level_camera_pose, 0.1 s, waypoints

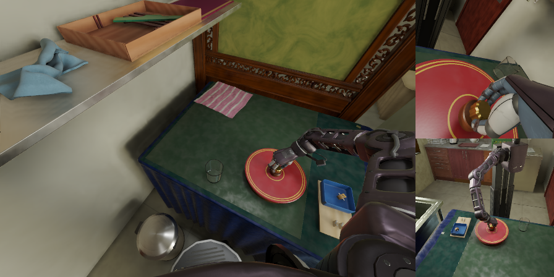R 306 627 329, 1 100 0, -98 1 -18, 25, tips 12 20 104, 21 58 105, 5 57 104, -8 33 51, -18 33 46. Base. Camera 725, 0 78 62, 100 0 0
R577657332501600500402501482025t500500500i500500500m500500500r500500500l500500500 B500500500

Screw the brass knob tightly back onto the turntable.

R576657332501600500416501554011t502512497i499492498m500495499r500500498l500500498
